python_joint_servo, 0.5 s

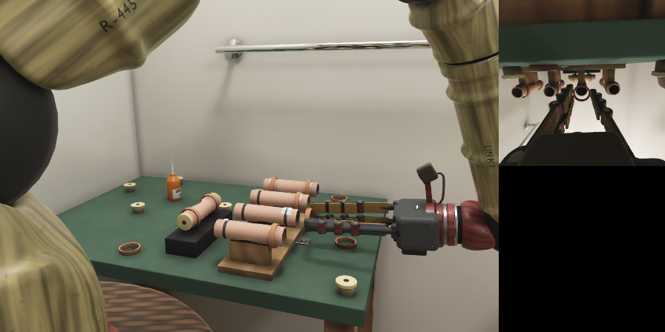R joints 63 53 26 73 51 103 21, 427 -318 64, 39 92 -9, -92 39 -1, 36. Torso joints 150. Camera -233 -183 336, 97 -3 -26, -4 -100 -2
arm.servo_j([1.105, 0.930, 0.445, 1.280, 0.894, 1.796, 0.362])
arm.gripper.move(0.036)
torso.move(0.150)

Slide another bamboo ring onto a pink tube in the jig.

arm.servo_j([1.099, 0.924, 0.449, 1.287, 0.896, 1.789, 0.361])
arm.gripper.move(0.026)
